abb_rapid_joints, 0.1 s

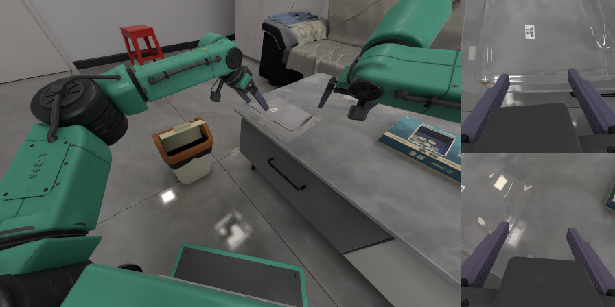R joints 140 47 -123 113 87 -77 80, 552 -218 587, 55 -20 -81, -34 -94 0, 80. L joints 106 26 -94 75 107 -57 8, 635 11 530, 37 -51 -78, -67 -72 16, 80. Torso joints 195. Camera 130 13 824, 65 12 -75, 17 -98 0
T_ROB_R: MoveAbsJ [140.3,47.3,-122.8,113.1,86.6,-77.1,80.4], vmax, fine, tool0;
T_ROB_R: g_MoveTo 80.0;
T_ROB_L: MoveAbsJ [105.5,26.2,-94.4,74.6,106.8,-57.2,7.7], vmax, fine, tool0;
T_ROB_L: g_MoveTo 80.0;
Set_torso [194.5];

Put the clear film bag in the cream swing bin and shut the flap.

T_ROB_L: MoveAbsJ [110.6,20.7,-101.0,74.6,105.6,-53.7,12.5], vmax, fine, tool0;
